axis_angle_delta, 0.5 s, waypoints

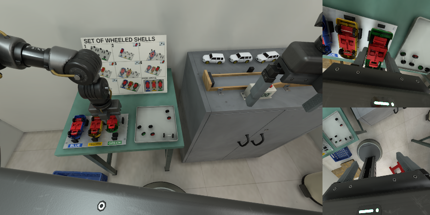R 332 -222 383, 0 0 -100, 0 -100 0, 110. L 411 264 75, 0 -1 -100, 18 -98 1, 50. Camera 123 9 617, 58 7 -81, 12 -99 0

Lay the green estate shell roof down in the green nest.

right position: 0.0 0.0 0.0
left position: -0.1 0.0 -0.6; rotation: 0.49 0.04 0.87 0.6; gripper: 4.6
